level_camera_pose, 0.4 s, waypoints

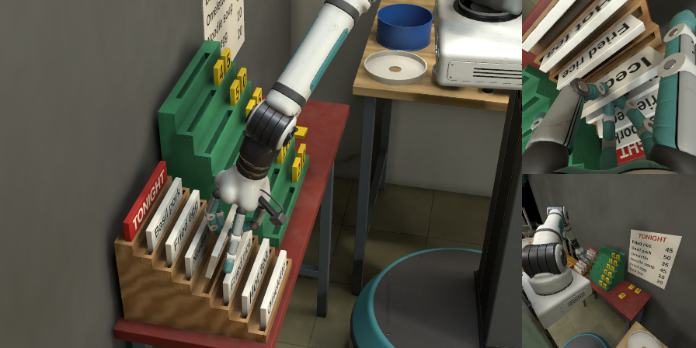R -79 1025 1271, -35 94 6, -91 -35 22, 10, tips 0 -14 146, 103 -33 138, 7 10 146, -7 10 146, -103 -34 137. Base. Camera 1191, -1 58 82, 100 1 0
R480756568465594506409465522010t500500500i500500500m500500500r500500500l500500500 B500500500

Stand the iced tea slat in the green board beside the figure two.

R486750579477596485404481522000t500505498i499500500m499496498r502496498l509502506
